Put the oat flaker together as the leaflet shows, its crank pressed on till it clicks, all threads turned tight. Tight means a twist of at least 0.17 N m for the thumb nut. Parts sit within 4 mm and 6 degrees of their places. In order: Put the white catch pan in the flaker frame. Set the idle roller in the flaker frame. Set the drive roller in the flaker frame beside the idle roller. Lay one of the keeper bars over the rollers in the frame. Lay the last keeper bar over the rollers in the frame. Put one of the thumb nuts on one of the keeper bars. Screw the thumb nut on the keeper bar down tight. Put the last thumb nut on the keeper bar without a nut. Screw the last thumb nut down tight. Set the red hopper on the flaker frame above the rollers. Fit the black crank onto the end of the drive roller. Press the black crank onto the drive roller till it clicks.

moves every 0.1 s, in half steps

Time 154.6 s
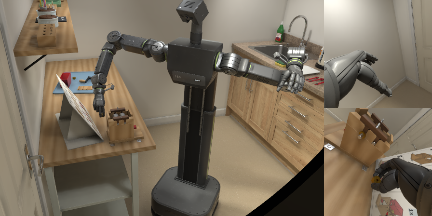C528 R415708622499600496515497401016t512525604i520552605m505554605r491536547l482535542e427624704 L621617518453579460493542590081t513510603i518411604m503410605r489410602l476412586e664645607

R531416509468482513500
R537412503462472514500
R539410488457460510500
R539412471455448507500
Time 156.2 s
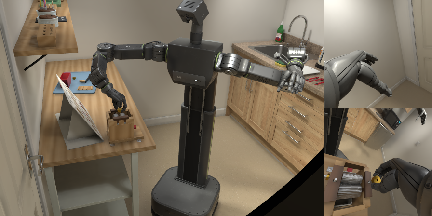C528 R447681585502600499598498478016t512525604i520552605m505554605r491536547l482535542e418630663 L621618518453579460493542590081t513510603i518411604m503410605r489410602l476412586e664645607

R513516494
R503510501501498502500
hold
hold
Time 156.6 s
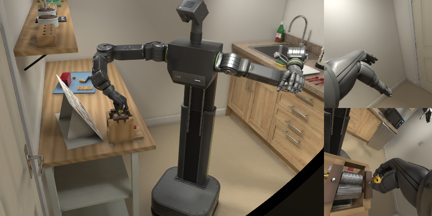C528 R447683585500600500598500480016t512525604i520552605m505554605r491536547l482535542e418630660 L621618518453579460493542590081t513510603i518411604m503410605r489410602l476412586e664645607

hold
R501504506
R499508510
R499514510499500498500
R498518508
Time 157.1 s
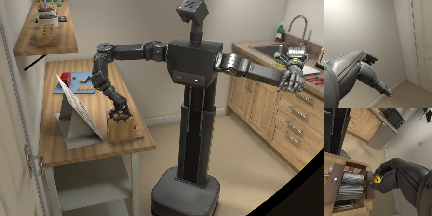C528 R447685586500600500598500480016t512525604i520552605m505554605r491536547l482535542e418631660 L621618518453579460493542590081t513510603i518411604m503410605r489410602l476412586e664645607

R499520506
R498518504500502500500
R499514503500510500500
R501506502500522500500
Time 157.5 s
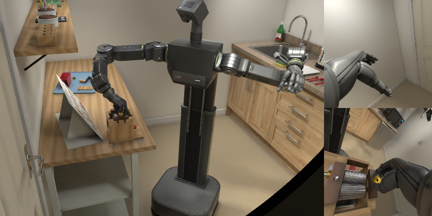C528 R447687586501600500597499477015t512525604i520552605m505554605r491536547l482535542e418632661 L621618518453579460493542590081t513510603i518411604m503410605r489410602l476412586e664645607

R502502503500546500500
R502500503498568501500
R502500503498586501500
R502500503497590499500
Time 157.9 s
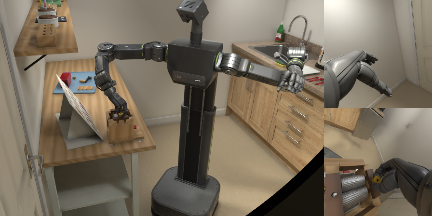C528 R447687586499600500583500444015t511525604i520551605m505555605r491536547l482535542e418631668 L621618518453579460493542590081t513510603i518411604m503410605r489410602l476412586e664645607

R502500503499576498500
R501500502499556498500
R501500502499532498500
hold
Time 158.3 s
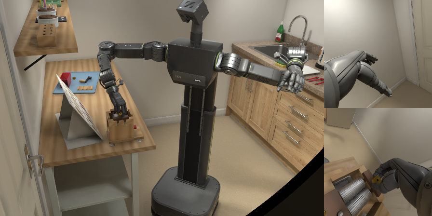C528 R448687586500600499563499422015t511525604i520551605m505555605r491536547l482535542e418631674 L621618518453579460493542590081t513510603i518411604m503410605r489410602l476412586e664645607

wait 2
Rt503517495i498493498m500488495
hold
Rt502509498i499497499m500494498
Rt500501500i501500500m499500500
Rt500499500i501501500m500501500
Rt500499500i500502500m500502500
Rt500498500i500502500m500502500
Rt500498500i500503500m500503500
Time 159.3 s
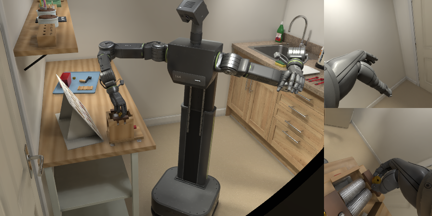C528 R448688586500600499562499421020t511523604i521554605m504557605r491536547l482535542e418631675 L621618518453579460493542590081t513510603i518411604m503410605r489410602l476412586e664645607

Rt501494500i500508500m500506500r500499503l500499503
Rm501505500
Rt502495500i499506500m501503500r500498506l501498505
Rl500499503
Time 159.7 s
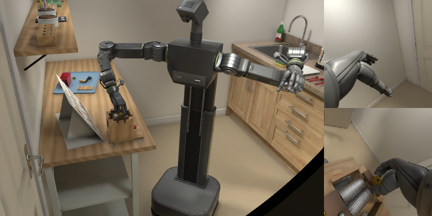C528 R448688586500600499562499421032t512517604i520561605m505563605r491535550l482534546e418631675 L621618518453579460493542590081t513510603i518411604m503410605r489410602l476412586e664645607

Rr500500503
Rr500500502l500500501
Rl501499502
Rr500500502
R500498500l501500501e498492497
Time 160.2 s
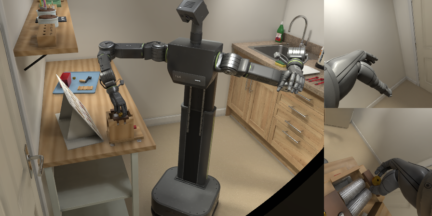C528 R448688586500600499562499421034t513516604i520562605m505563605r491534555l482532549e418631675 L621618518453579460493542590081t513510603i518411604m503410605r489410602l476412586e664645607

R499496498501500502500l500501501
R498492497
R499488498503500501500
R500482500
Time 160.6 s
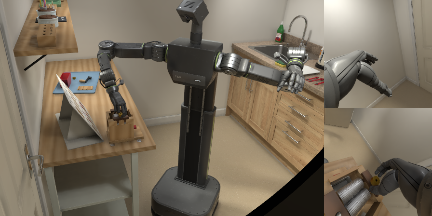C528 R447686585500600500562500421034t513516604i520562605m505563605r491534555l482533550e418630674 L621618518453579460493542590081t513510603i518411604m503410605r489410602l476412586e664645607

R501476502
R499476503504496502500
R498476504510490508500
R498482504518480517500
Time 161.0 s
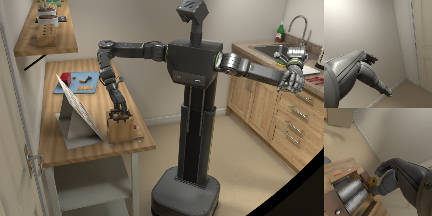C528 R447683585497600503564504423034t513516604i520562605m505563605r491534555l482533550e418629673 L621617518453579460493542590081t513510603i518411604m503410605r489410602l476412586e664645607

R496486505524472523500
R496492505527468528500
R496492505529466532500
R496492505528464534500
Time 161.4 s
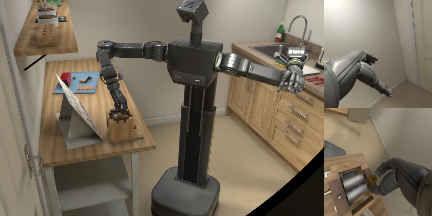C528 R446682586484598514573521435034t513516604i520562605m505563605r491534555l482533550e418627665 L621618518453579460493542590081t513510603i518411604m503410605r489410602l476412586e664645607

R496492505526464535500e507472432
R495490503525464536500e510462435
R497490502523464537500e514448435
R497492502519468535500e517444440
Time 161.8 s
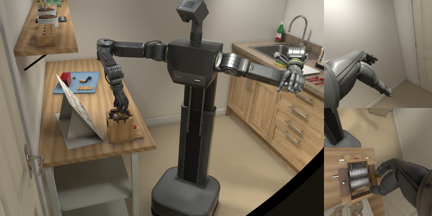C528 R445680587459588522578547458034t513516604i520562605m505563605r491534555l482533550e419622655 L621617518453579460493542590081t513510603i518411604m503410605r489410602l476412586e664645607

R498500501515472533500e519448446
R498506501510480524500
R498512501e510476475
R499514503503494505500e506482487
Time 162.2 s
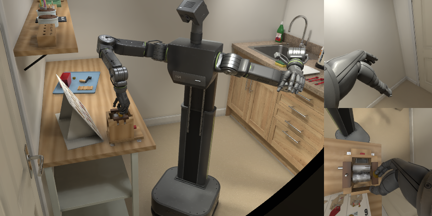C528 R444681586445581522575559469034t513516604i520562605m505563605r491534555l482533550e421615648 L621618518453579460493542590081t513510603i518411604m503410605r489410602l476412586e664645607

R499512503e505484490
R500508504500510500500e505486492
R499508506500532500500
R500506507500564500500i501502501m500502501
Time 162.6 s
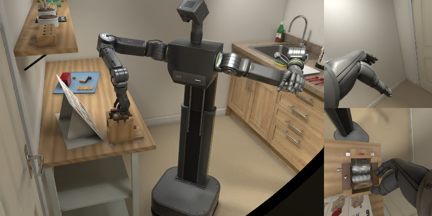C528 R445682587447581526572559463032t513516604i519560605m505561604r491534555l482533550e422613647 L622618518453579460493542590081t513510603i518411604m503410605r489410602l476412586e664645607

R501506509500598500500i501503501
R502504511500624500500i501504501m500503502e500494507
R504506510500638500500i501505501m500504502
R504506510500644500500i501506501
